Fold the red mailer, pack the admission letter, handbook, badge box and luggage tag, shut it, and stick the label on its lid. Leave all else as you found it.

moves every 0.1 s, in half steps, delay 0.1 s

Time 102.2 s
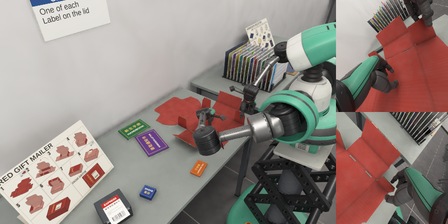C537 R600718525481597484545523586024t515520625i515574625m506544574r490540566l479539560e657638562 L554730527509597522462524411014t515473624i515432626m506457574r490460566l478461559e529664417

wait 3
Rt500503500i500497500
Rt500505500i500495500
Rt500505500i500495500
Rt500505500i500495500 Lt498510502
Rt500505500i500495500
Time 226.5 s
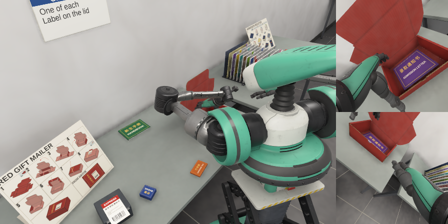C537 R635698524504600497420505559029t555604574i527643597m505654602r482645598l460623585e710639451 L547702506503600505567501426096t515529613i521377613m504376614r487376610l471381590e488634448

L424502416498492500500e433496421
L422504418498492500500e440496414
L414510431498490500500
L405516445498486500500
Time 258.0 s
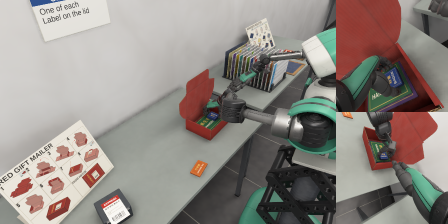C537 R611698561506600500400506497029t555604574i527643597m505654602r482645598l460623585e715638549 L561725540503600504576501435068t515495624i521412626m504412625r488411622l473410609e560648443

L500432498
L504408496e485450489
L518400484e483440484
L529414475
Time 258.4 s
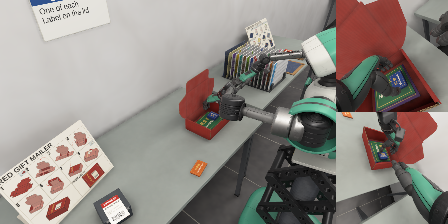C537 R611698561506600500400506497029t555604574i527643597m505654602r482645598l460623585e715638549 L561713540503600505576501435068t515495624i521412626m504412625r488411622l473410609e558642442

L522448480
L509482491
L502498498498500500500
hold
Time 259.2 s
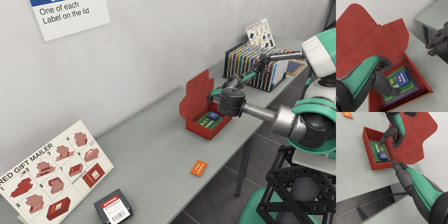C537 R611698561506600500400506497029t555604574i527643597m505654602r482645598l460623585e715638549 L565701537502600504576501435069t515495624i521411626m504411625r488410622l473409609e555635439

Lt500516497i500485497m500484499r500485499l500488494
Lt500517494i500484494m500483495r500484496l500488492
Lt501515494i500485493m500484493r500487495l500486490
Lt500516491i500486491m500487491r500483489l499485488
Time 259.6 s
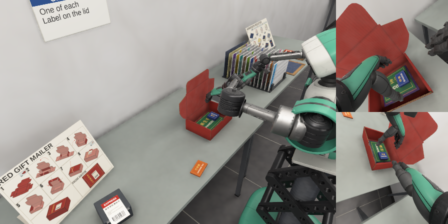C537 R611698561506600500400506497029t555604574i527643597m505654602r482645598l460623585e715638549 L565701537503600504576501435096t515514622i521393623m504392624r488392621l472395602e556635439

Lt498516488i500483487m500484488r500482487l497485486
Lt499512490r500487490
Lt501505494i500492493m500492494r500493494
Lt501502497i500497498l499497496
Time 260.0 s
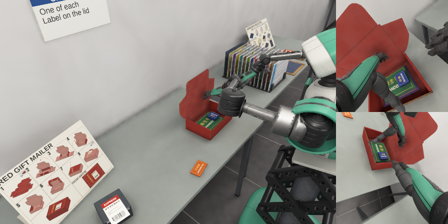C537 R611698561506600500400506497029t555604574i527643597m505654602r482645598l460623585e715638549 L565701537503600504576501434096t514534609i521373609m504372610r487372607l470378587e556635439

L497500494t501496504i500503503m500504504r500505504l501502502
L487500471500498500500i500505504
L477498446t500493506i500507506m500506504r500505504l501504505
L470498433500496500500t500496503m500506505r500505504l501504504
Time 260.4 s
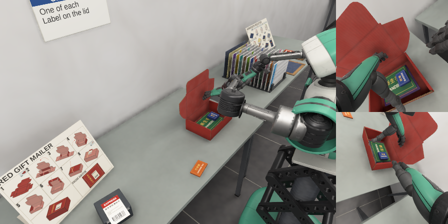C537 R611698561505600500400505497029t555604574i527643597m505654602r482645598l460623585e715638549 L564701535502600504576501435096t515533610i521374610m504373612r488374609l471380590e554635437

L471500431500496500500t500494504i500506505m500508506r500508506l501505505e469490443
L472500433t500492505i500510507m500510507r500510507l500505504e472488439
L472498435498496498500t500492505i500508505r500506504l500507505e476488439
L470498435t500493504i500510506m500505503r500505504e478492438
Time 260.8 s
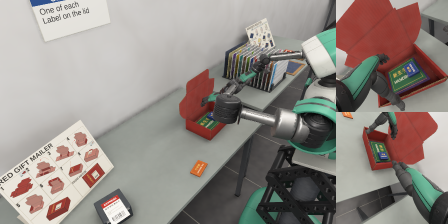C537 R611698560506600500400506497029t555604574i527643597m505654602r482645598l460623585e715638549 L558701521502600505577502437096t515525616i521382617m504383619r488383615l472386595e547633425

L470500433500496500500t500494503i500507504m500507504r500507504l500506505e480496436
L472502433500496500500t500494503i500510505m500512504r500512504l500505504e482494432
L472498433t500493504i500511504m500512503r500513503l500507505
L471498431498496500500t500491504i500510502m500511501r500510501l500509505
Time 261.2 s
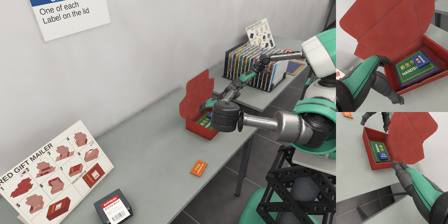C537 R611698561506600500400506497029t555604574i527643597m505654602r482645598l460623585e715639549 L552701507502600505579501439096t515517621i521393623m504393624r488392620l472393601e543632411

L469504425498496500500t500489502i500507500m500505500r500506500l500508504
L464508414498496500500t500489501i500504500m500505500r500505500l500507503
L461512404500496500500t500495500i500504500m500505500r500505500l500502501e503502404
L461518400500496498500t500496500m500504500r500503500l500502501
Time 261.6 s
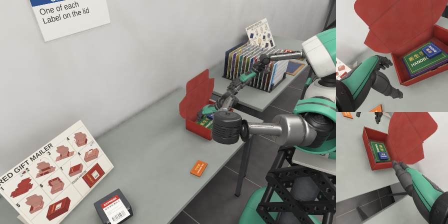C537 R611698561505600500400505497029t555604574i527643597m505654602r482645598l460623585e715638549 L545702492502600505581501441085t515503624i521404625m504403625r488403621l472404606e542632395

L461520400500496498500t500495501i500504500m500501500
L462522398t500498500i500501500m500501500
L462522398498496500500
L462522398498496500500i500499500
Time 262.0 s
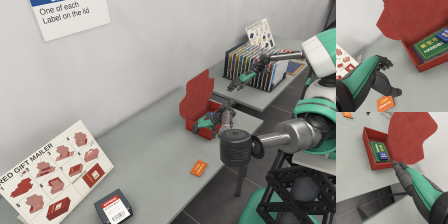C537 R611698561505600500400505497029t555604574i527643597m505654602r482645598l460623585e715638549 L537706471502600505582501443076t515498625i521408625m504407625r488406621l472405607e545634373

L461522400498496500500
L464524398500496500500
L467520408
L479512444500498500500
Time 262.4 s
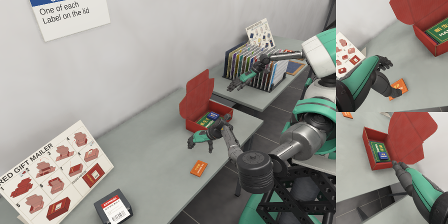C537 R611698561505600500400505497029t555604574i527643597m505654602r482645598l460623585e715638549 L529710450502600505584501445077t515499624i521408625m504407625r488406621l472406607e555639352

L492504479
hold
hold
L498540500500498500500t500499500r500502500l500501501
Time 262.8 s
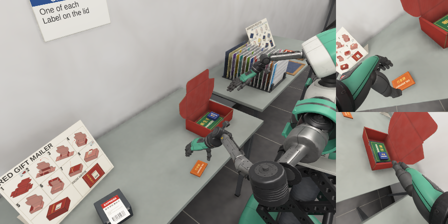C537 R611698561506600500400506497029t555604574i527643597m505654602r482645598l460623585e715638549 L526712443501600505584501446077t515500624i521408625m504407625r488406621l472406607e561640346

L498576498500496500500t500494500i500503500m500502500e477504526
L498582498t500498500i500502500
L498560500t500495500i500503500m500502500
L500546500t500501500i500499500m500501500l500499500
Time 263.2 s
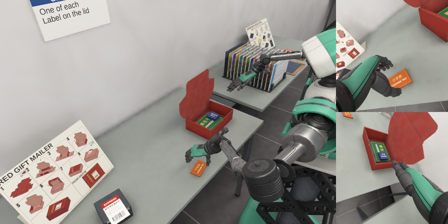C537 R611698560506600500400506497029t555604574i527643597m505654602r482645598l460623585e715639549 L526723443502600505585501448072t515496624i521409625m504409625r488408621l472408608e557641350

L502536500i500499500
L502520500i500499500
Lm500499500
hold
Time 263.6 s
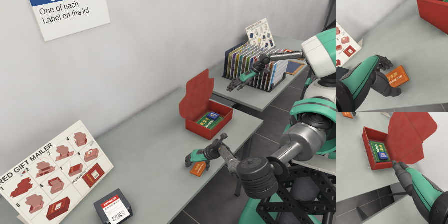C537 R611698560506600500400506497029t555604574i527643597m505654602r482645598l460623585e715639549 L526731443502600505585501448072t515496624i521409625m504410625r488408621l472407608e555642353

Lt500497500i500503500m500503500r500503500l500504501
Lt500498500i500501500m500501500r500505500
Lt500493500i500503500m500502500
Lt499500500i500501500
Lt500495500i500503500m500502500
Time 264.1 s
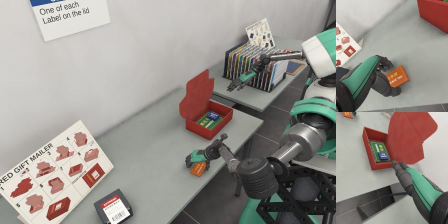C537 R611698561506600500400506497029t555604574i527643597m505654602r482645598l460623585e715639549 L526731443502600505585501448067t515494624i521411625m504411625r488412621l472411609e555642353

Lt500501500m500502500
L500500500t500496500i500502500m500501500
L500506500t500502500m500501500
L500512500
L500514500t500502500
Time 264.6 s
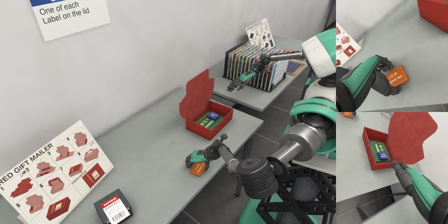C537 R611698560506600500400506497029t555604574i527643597m505654602r482645598l460623585e715639549 L526732443501600505585501448063t515491624i521414625m504413625r488413621l472411609e555642353

L502518498
L502518496
hold
Lt501501500
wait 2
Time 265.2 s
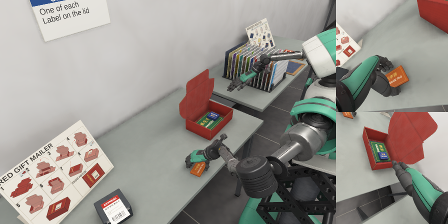C537 R611698560505600500400505497029t555604574i527643597m505654602r482645598l460623585e715638549 L526732443502600505585501448064t514493624i521414625m504414625r488413621l472411609e554642354

Lm500499501
Lt501496501i500503500m500502501r500503500l500504500
Lt501491501i500508500m500508501r500509500l500510500
Lt501498500i500501500m500501500r500506500l500505500
Lt501492500i500501500m500502500
Lt501485499i500503500m500503500r500501500l500499500
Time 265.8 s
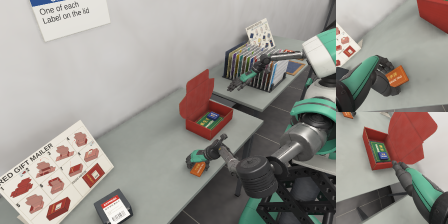C537 R611698560505600500400505497029t555604574i527643597m505654602r482645598l460623585e715639549 L526732443502600505585501447060t514492624i521418625m504416625r488420621l472419609e555642354

Lt502482499i500506500m500504500l500501500
Li500505500r500502500l500502500
Lt502483498i500505499m500506500r500503500l500503500
Lt502483498i500506499r500503500l500503500
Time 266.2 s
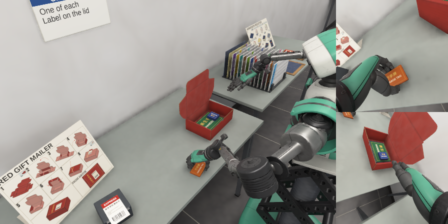C537 R611698560505600500400505497029t555604574i527643597m505654602r482645598l460623585e715639549 L527732443502600504585501447053t514488624i521421626m504418625r488421621l472419609e555642354

L496512498
L498508498
L498504498t501483498i500507499m500503500l500501500
L498500498
L498496498
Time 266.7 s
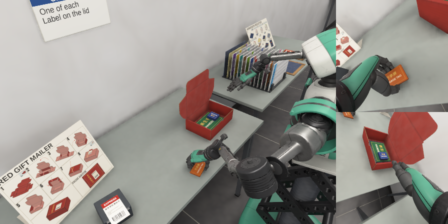C537 R611698561505600500400505497029t555604574i527643597m505654602r482645598l460623585e715639549 L526732443502600504585501447051t515486624i521421625m504420625r488422622l472422609e555642353

L500492498
L500486500
L500482500
L500476500
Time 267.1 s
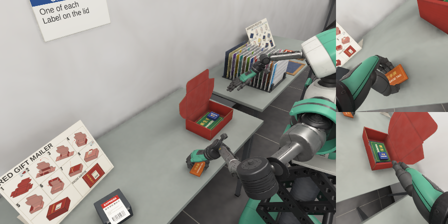C537 R611698561506600500400506497029t555604574i527643597m505654602r482645598l460623585e715639549 L526730442502600505585501448050t515486624i521420625m504420625r488421622l472423609e555642352

L500470500
L500464500
L500464500
L500476500
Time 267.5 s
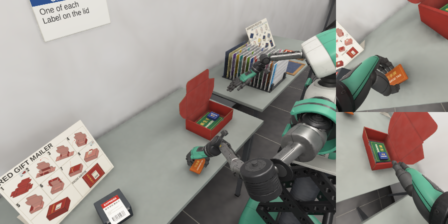C537 R611698561506600500400506497029t555604574i527643597m505654602r482645598l460623585e715639549 L526723442501600505585501448050t515485624i521420625m504420625r488422622l472423609e558641349

Lt500485498i500509499m500504499l500501500
hold
hold
L512482537500502500500
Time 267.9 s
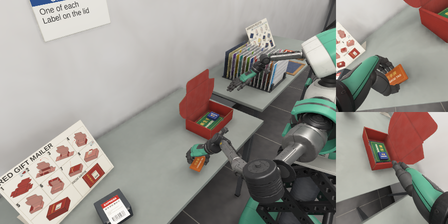C537 R611698561506600500400506497029t555604574i527643597m505654602r482645598l460623585e715639549 L526721443501600505585501448050t515486624i521420625m504420625r488422622l472423609e558641349

L523464577500504500500
L529452599
L529454599498504500500
L529454595500506500500
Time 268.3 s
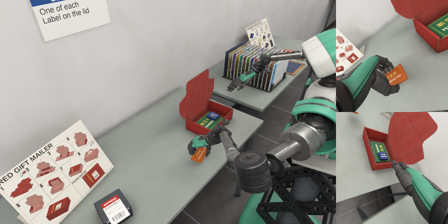C537 R611698560506600500400506497029t555604574i527643597m505654602r482645598l460623585e715639549 L530716455502600505584501446050t515486624i521420625m504420625r488422622l472423609e551639358

L529454595500506500500
L529452595500506500500e471480592
L529454597500506500500e477476594
L529460597502506500500e485478597
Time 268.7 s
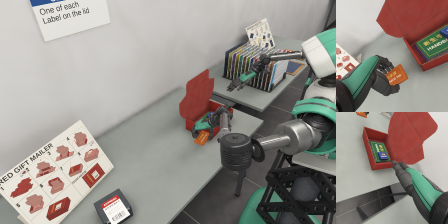C537 R611698560506600500400506497029t555604574i527643597m505654602r482645598l460623585e715638549 L536707474502600504582500443050t515486624i521420625m504420625r488422622l472423609e544636376

L531470599502506500500e489488595
L530482601502506502500e496494602
L528496603500506502500e502502603
L528504605500508500500e510504603
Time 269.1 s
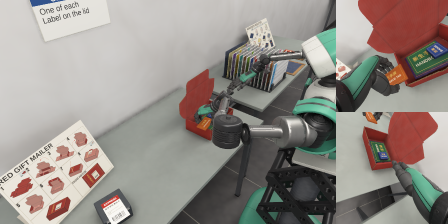C537 R611698560506600500400506497029t555604574i527643597m505654602r482645598l460623585e715639549 L542700495502600504580501439050t515486624i521420625m504420625r488422622l472423609e541633396

L528512603502508500500e516510600
L523520597502506500500e521518590
L516534586502506500500t499485498i499509499e524524581
L503554557
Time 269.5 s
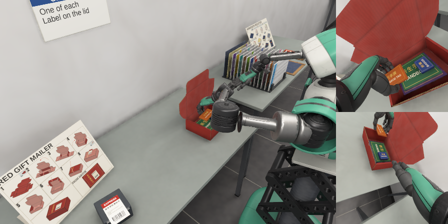C537 R611698561506600500400506497029t555604574i527643597m505654602r482645598l460623585e715639549 L547703516503600504576500436050t515486624i521420625m504420625r488422622l472423609e545635417

L491570527
L489576507502500502500
L494570499
L498556498
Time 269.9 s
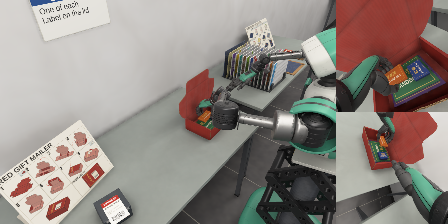C537 R611698561506600500400506497029t555604574i527643597m505654602r482645598l460623585e715639549 L547715525503600504575500434050t514485624i521420625m504420625r488422622l472423609e548642426

L500540498e505516507
L500528498
L500522498
hold
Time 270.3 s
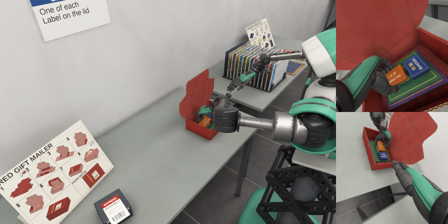C537 R611698561505600500400505497029t555604574i527643597m505654602r482645598l460623585e715638549 L547724524502600504575501434050t514485624i521420625m504420625r488422622l472423609e549647427

L498504500t501489499i500507500
Lt500496500i500502500m500501500r500501500
Lt500501500i500499500m500499500r500499500l500499500
Lt500501500m500498500r500498500l500498500
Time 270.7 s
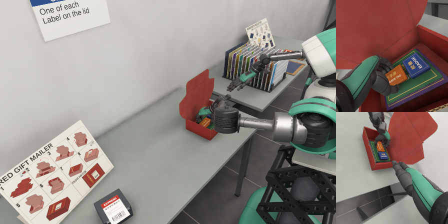C537 R611698561506600500400506497029t555604574i527643597m505654602r482645598l460623585e715638549 L547726524502600504575501434052t514487624i521420625m504419625r488421622l472423609e549648427

Lt500501500i500498500m500498500r500497500l500497500
Lt500502500i500498500m500497500r500497500l500497500
Lt500505500i500495500m500496500r500494500l500495500
Li500497500l500491500
Lt501503500i500498500
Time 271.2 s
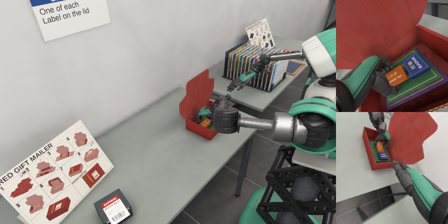C537 R611698561506600500400506497029t555604574i527643597m505654602r482645598l460623585e715638549 L547726524502600504575501434058t514490624i521416625m503416625r488417622l472419609e549648427

hold
L500496500t501500500
L500484500
L500466500
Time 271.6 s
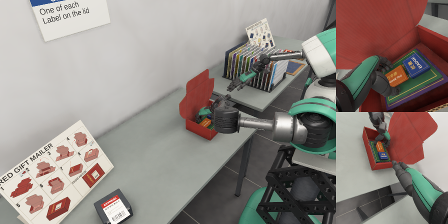C537 R611698561506600500400506497029t555604574i527643597m505654602r482645598l460623585e715638549 L547726524502600504575501434063t515492624i521415625m503414625r488414622l472411609e549648427

L500432498
L504406496e489450487
L515396485e488442479
L529408475e490448477
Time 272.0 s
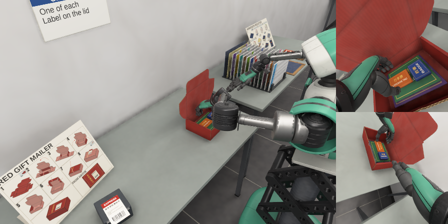C537 R611698561506600500400506497029t555604574i527643597m505654602r482645598l460623585e715638549 L547711524502600505575502434063t515492624i521415625m503414625r488414622l472411609e547642425

L524442478
L511478491
hold
hold
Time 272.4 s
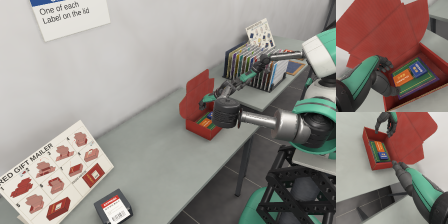C537 R611698560505600500400505497029t555604574i527643597m505654602r482645598l460623585e715638549 L551701520502600505575502434063t515492624i521415625m503414625r488414622l472411609e546634421

hold
hold
Lt500502501i501497501m501499501r500501500
Lt500508501i501490501m501494501r500516496l501508501
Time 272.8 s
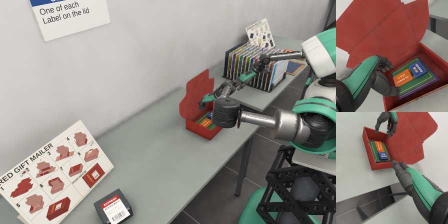C537 R611698561506600500400506497029t555604574i527643597m505654602r482645598l460623585e715638549 L551701521502600504575501434063t515492624i521414625m504414625r488414622l472411609e546634421

Lt500515500i502488501m502487501r501538478l504530497
Lt500516498i502485498m502483500r502540459l507548475
Lt500511498m502486499r502525457l505538455
Li501495498r501508472l502516459
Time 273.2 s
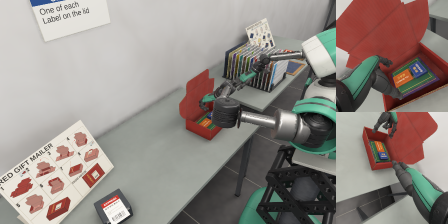C537 R611698561506600500400506497029t555604574i527643597m505654602r482645598l460623585e715638549 L551701521502600504575501434096t515510624i523397625m506396626r489459581l479461583e546634421

Lr501502489l500500480
Ll500498493
Lr500500498l500499497
Rt511492504i500496505m500498502r500498501 Lr500499496l500500497
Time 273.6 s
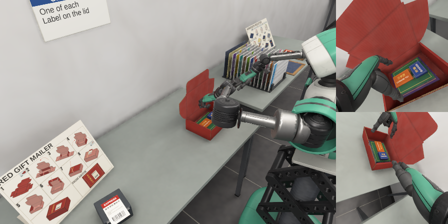C537 R611698561506600500400506497029t555604574i527643597m505654602r482645598l460623585e715638549 L551701521502600504575501434096t515512623i524398626m507393625r490461570l479461562e546634421

Rt523467521i499484516m501489510r501475518l501492507
Rt514438538i498475521m501475518r504426518l506460519 Lr500500498
Rt479416545i497469521m501462519r507404481l515426502
Rt441417529m501466512r506429452l517430468
